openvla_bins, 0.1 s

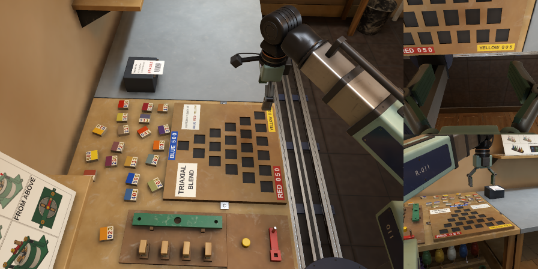R 179 -113 884, 0 60 80, 4 -80 60, 96. Base. Camera 842, 0 -60 -80

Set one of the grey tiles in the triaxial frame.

124 129 127 128 128 128 149 128 128 128
